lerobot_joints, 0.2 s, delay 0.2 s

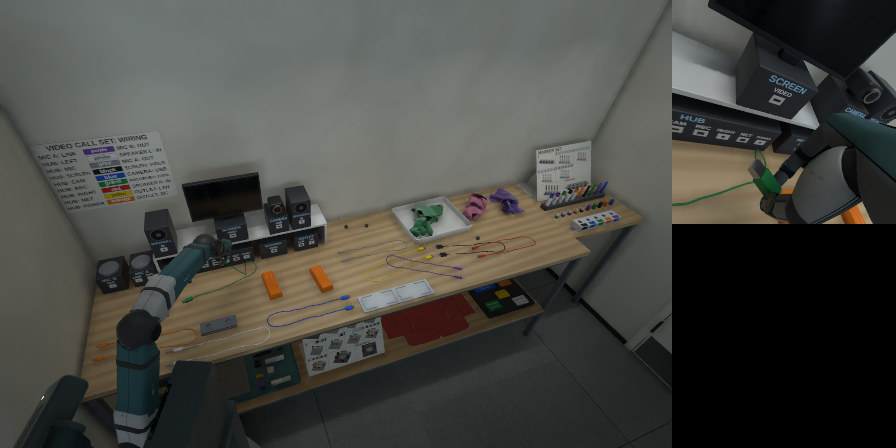R joints 98 21 82 39 8, -13 -623 217, 8 -3 -100, -25 -97 1, 4, tips 16 33 124, 16 58 125, 6 45 63. Torso joints 475. Base. Camera -448 351 1282, 0 -75 -66, -100 -3 3
{"j1.pos": 98.4, "j2.pos": 20.5, "j3.pos": 82.1, "j4.pos": 39.4, "j5.pos": 7.9, "grip.pos": 4, "thumb_x.pos": 15.6, "thumb_y.pos": 32.7, "thumb_z.pos": 124.0, "index_x.pos": 16.0, "index_y.pos": 58.0, "index_z.pos": 125.3, "middle_x.pos": 6.5, "middle_y.pos": 44.9, "middle_z.pos": 62.6, "t1.pos": 474.6, "forward.pos": 0.0, "left.pos": 0.0, "turn_left.pos": 0.0}

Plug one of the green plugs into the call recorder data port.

{"j1.pos": 102.0, "j2.pos": 23.8, "j3.pos": 90.8, "j4.pos": 27.6, "j5.pos": 12.2, "grip.pos": 0, "thumb_x.pos": 16.7, "thumb_y.pos": 39.8, "thumb_z.pos": 121.9, "index_x.pos": 17.2, "index_y.pos": 50.3, "index_z.pos": 123.4, "middle_x.pos": 6.5, "middle_y.pos": 44.9, "middle_z.pos": 62.4, "t1.pos": 474.6, "forward.pos": 0.0, "left.pos": 0.0, "turn_left.pos": 0.0}
